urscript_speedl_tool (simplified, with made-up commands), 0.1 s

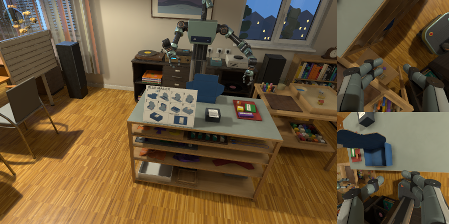R 102 658 1890, 45 85 -26, -85 50 16, 38, tips 0 -28 145, 12 27 146, -12 27 147. L 872 845 1945, 0 100 0, -55 0 84, 43, tips 0 31 145, 12 -30 147, -12 -30 147. Base. Camera 1754, 2 54 84, 100 -3 0

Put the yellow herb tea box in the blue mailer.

right: speedl(in_tool([0.000, 0.000, 0.000, 0.02, 0.00, 0.00]), a=5)
right: rq_move(179)
right: set_thumb([0.000, 0.000, 0.000])
right: set_index([0.000, 0.000, 0.000])
right: set_middle([0.000, 0.000, 0.000])
left: speedl(in_tool([0.000, 0.000, 0.000, 0.00, 0.00, 0.00]), a=5)
left: rq_move(166)
left: set_thumb([0.000, 0.000, 0.000])
left: set_index([0.000, 0.000, 0.000])
left: set_middle([0.000, 0.000, 0.000])
set_base([-0.004, 0.125, -0.25])
